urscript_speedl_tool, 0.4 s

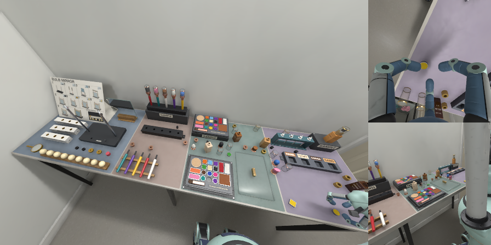R 683 654 73, -1 100 0, 20 0 98, 39, tips 0 -27 133, 24 14 133, -24 14 133. Base. Camera 713, 0 75 66, 100 0 0

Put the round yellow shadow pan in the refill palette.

speedl(in_tool([-0.054, -0.008, 0.050, 0.00, 0.00, 0.00]), a=5)
rq_move(186)
set_thumb([0.000, 0.000, 0.000])
set_index([0.000, 0.000, 0.000])
set_middle([0.000, 0.000, 0.000])
set_base([0.000, 0.000, 0.000])
